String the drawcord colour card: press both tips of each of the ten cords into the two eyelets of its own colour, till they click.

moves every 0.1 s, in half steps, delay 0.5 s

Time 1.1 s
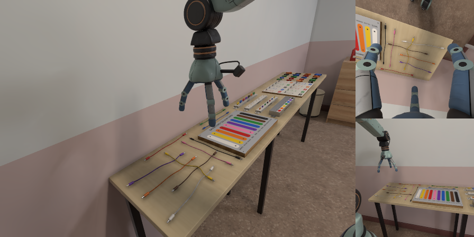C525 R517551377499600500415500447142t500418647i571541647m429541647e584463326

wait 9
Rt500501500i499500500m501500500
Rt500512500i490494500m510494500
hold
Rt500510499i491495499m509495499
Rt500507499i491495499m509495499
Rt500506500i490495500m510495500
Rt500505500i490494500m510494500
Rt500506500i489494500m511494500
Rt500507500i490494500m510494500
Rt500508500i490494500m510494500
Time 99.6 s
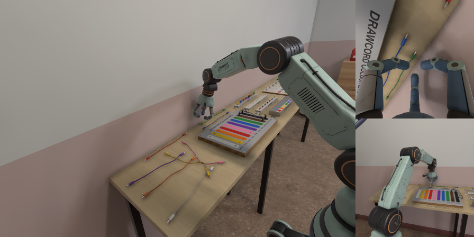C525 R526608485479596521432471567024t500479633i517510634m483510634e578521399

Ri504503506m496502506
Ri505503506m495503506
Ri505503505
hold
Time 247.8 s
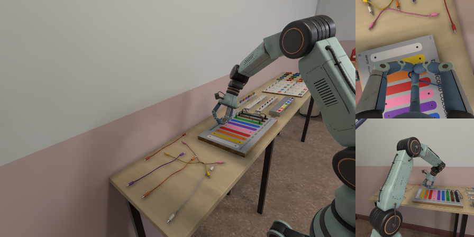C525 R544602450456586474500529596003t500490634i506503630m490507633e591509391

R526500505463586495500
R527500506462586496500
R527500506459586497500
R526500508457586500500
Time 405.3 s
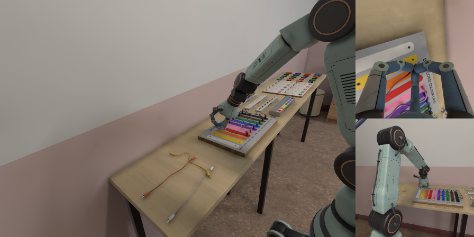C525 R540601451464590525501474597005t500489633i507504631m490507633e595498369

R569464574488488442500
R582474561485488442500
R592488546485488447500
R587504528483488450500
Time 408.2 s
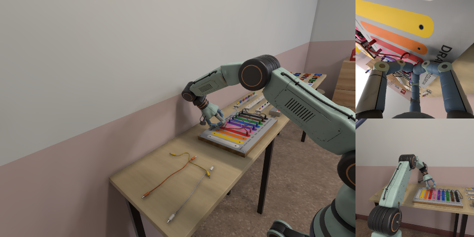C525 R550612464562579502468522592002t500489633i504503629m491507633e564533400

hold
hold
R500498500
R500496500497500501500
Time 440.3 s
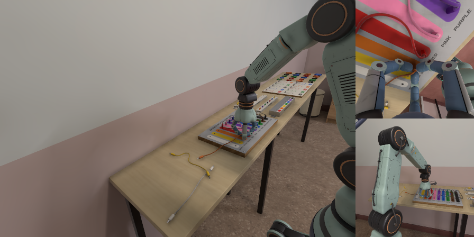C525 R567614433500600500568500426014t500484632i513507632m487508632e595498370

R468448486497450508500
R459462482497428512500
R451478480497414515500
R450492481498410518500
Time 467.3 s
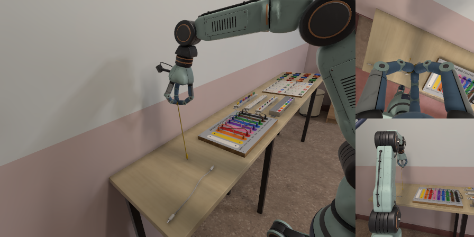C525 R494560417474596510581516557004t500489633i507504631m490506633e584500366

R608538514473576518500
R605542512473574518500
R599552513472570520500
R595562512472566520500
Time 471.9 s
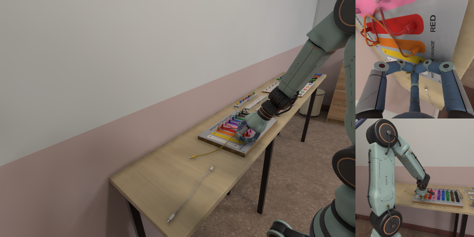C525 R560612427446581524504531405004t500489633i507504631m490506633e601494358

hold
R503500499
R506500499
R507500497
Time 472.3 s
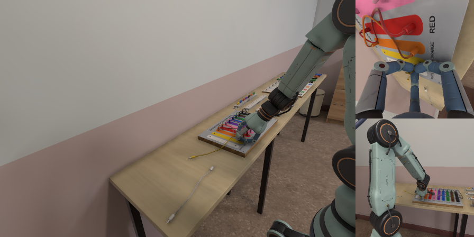C525 R560612427446581524504531405004t500489633i507504631m490506633e601494358

R507500497
R507500497i499499500m508493492
R507502497i495497495m509493493
R504502501498500496500t500508494i494497494m510493492
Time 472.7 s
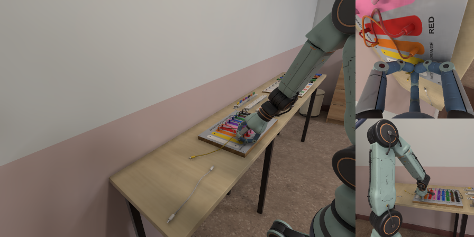C525 R560612427446581524504531405004t500489633i507504631m490506633e601494358

R502502501498500492500i495497496
R498504499497500491500i499499500m510492491
R498504496497500491500m510491491
R498502499497500493500
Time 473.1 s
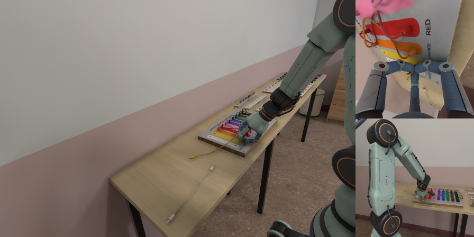C525 R561612427446581524504531405004t500489633i507504631m490506633e601494358

R500502500499500494500i500500501m509492492
R502502501499500494500t500507495i501500501m508492493
R501502503497500493500m507492493
Ri499500500m508492493
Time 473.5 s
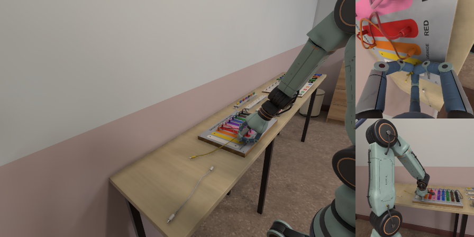C525 R561613427450584522506529404003t500489633i505503629m490507633e601494357

R502502501498500496500i496498496m509492492
Rt500508495i497498498m509491492
R500502500499500497500t500508494
Ri498499499m510491491
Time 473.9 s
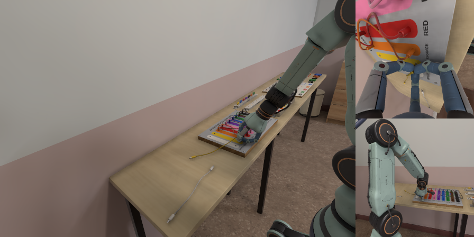C525 R562613427454586521507528404003t500489633i505503630m490507633e601494357

hold
hold
R500500500
hold
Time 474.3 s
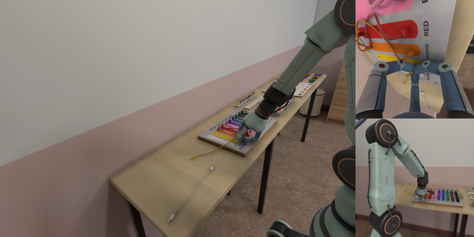C525 R562613427456588520508526404003t500489633i505503629m490507633e601494357

hold
hold
Rt500505496i499499499m506494495
Rt500501499i499500500m501499499
Rt500498500i502501500m499501500
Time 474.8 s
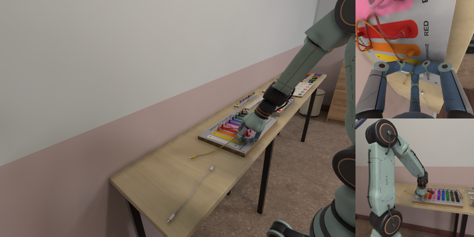C525 R561613427457588520508526404003t500489633i505503629m490507633e601494357

Rt500496500i504502500m497502500
Rt500493500i508505501m494503500
Rt500493500i508505502m493503500
Rt500496500i507504503m497501500
Rt500499500
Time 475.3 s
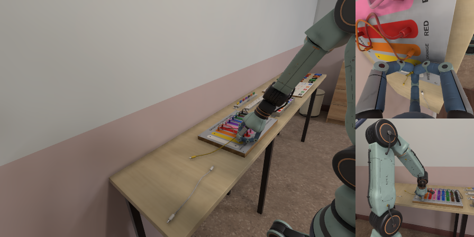C525 R562613427457588520508526404003t500489633i504503629m489507633e601494357

R500500500499494494500i504502502
R497498501498476482500
R496496502497460472500i504501502
R497496505498456467500i501500501
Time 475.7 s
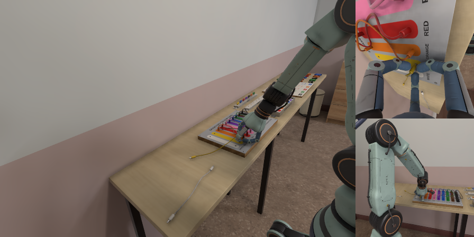C525 R562613427457588520508526404019t500481633i512508631m483510633e601494357

R497496505498456467500
R495494504498456467500
R496496502498456467500i499500499
R496496502498454467500
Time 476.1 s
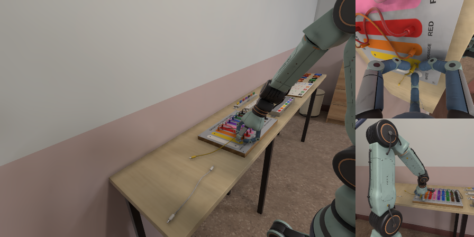C525 R561613427465593512527522406021t500481633i516509633m484510633e600494359

R496496502497462472500
R496498502498480484500
hold
hold
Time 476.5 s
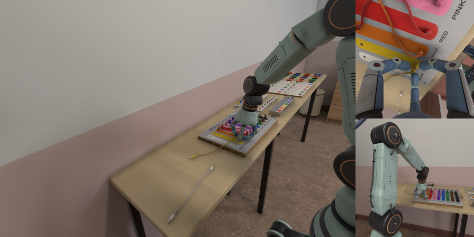C525 R561612427487599503560510420021t500481633i516509633m484510633e598496363

R499500497500500500500t500504500i497498500m503498500
R497500493t500505500i496497500m504497500
Rt500505500m504497500
Rt500504500i496498500m505497500
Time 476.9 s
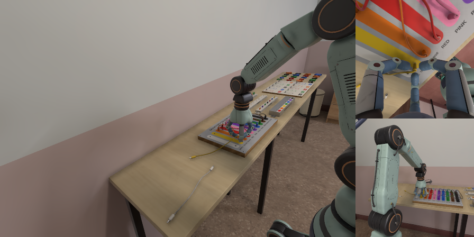C525 R561612427500600500574500432021t500481633i516509632m484510633e595497366

Rt500504500i496498500m505497500
R502502501t500504500i496498500m505497500
R502504501t500505500i496497500m505497500
R502506501t500503498i495497497m505497496
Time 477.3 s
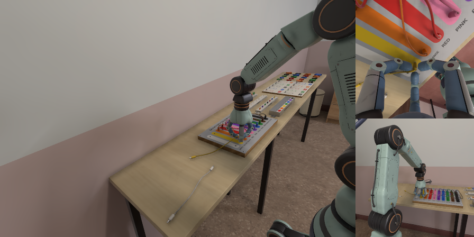C525 R560612426500600500574500432013t500486633i512507632m487507633e595497366

R502510501t500511492i485491488m515491487
R502512501t500518486i477487478m523487477
R500512500t500519485i475486475m524486475
R500514500
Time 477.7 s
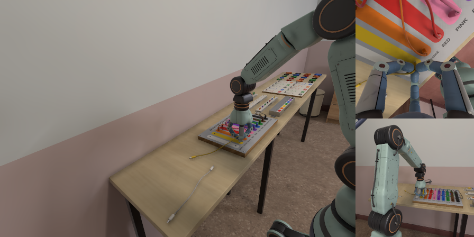C525 R561612427500600500574500432005t500490633i509506633m491505634e595497366

R500514500
R500514500
R502514501
R502518501
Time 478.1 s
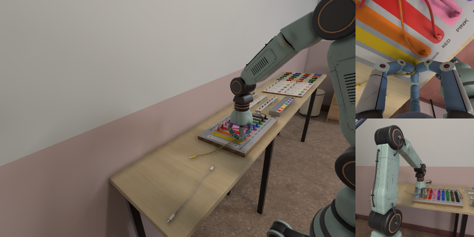C525 R561613427500600500574500432003t500491632i509506632m492505632e595497367

hold
hold
R502510501t500516487i478487479m522487478
R502502501t500506494i489493490m511494490
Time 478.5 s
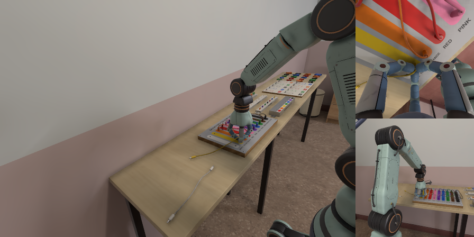C525 R561614427500600500574500432003t500491632i509506632m492505632e595497367

R502500501t500493500i503501498m496502498
R502498501t500489500i509505500m490506500
R500492500t500488502i511506501m489507501
R500488500t500494501
R498476499i503501501m497502501
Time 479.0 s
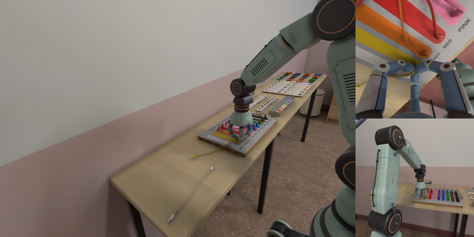C525 R561614427500600500574500432003t500491632i509506632m492505632e595497367

R494464498500496500500
R479452496499472504500t500501500
R463448490496446509500
R451462487497424515500
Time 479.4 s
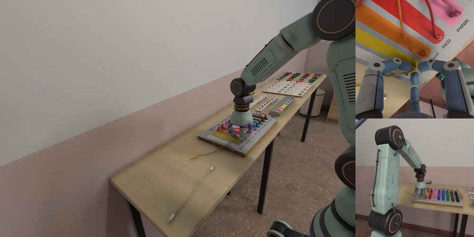C525 R561613427500600500574500432024t500479633i517510632m483510632e595497366

R443482484501410517500
R445494485504406519500
R445498485506404521500
R448500487507406522500
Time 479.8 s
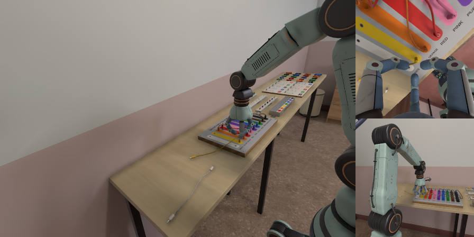C525 R558604426498600500582502443026t500479633i518510633m481511633e597495362

R451502487511408524500
R454502486515406524500
R454502486518406524500
R453500488520408525500
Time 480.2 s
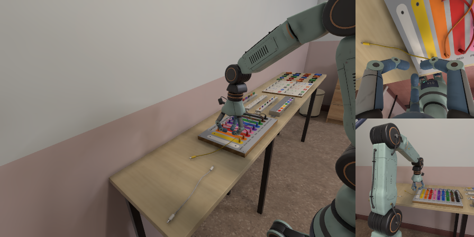C525 R545600423487599496599514507026t500480633i518510633m482511633e597496363

R453500488523408527500
R453502488525410528500
R451502487527412528500
R448508485531412530500
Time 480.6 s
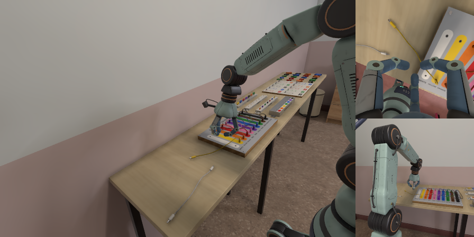C525 R536600420476597493574523563026t500480633i518510633m482511633e596496364

R448516485535414530500
R457532489533422529500
R469544492531430525500
R482542495523452520500
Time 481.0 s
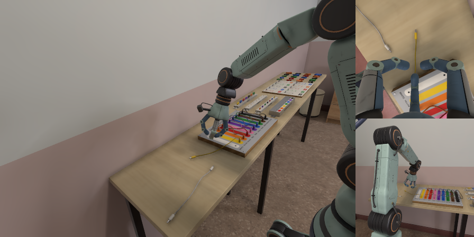C525 R525600417465593488511517598026t500480633i518510633m482511633e593497366

R492532497512474510500
R498518499507488504500
R500506500
hold
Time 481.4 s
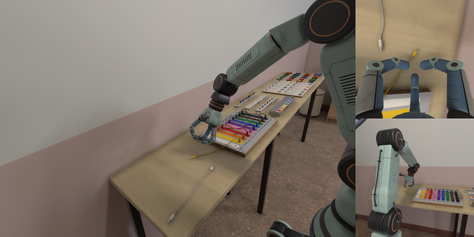C525 R514604414454588485450489586026t500480633i518510633m482511633e590499369

hold
R489510498i499500500m501499500
R477524495t500505497i492496496m508496496
R471536493t500503500i497499500m503498500
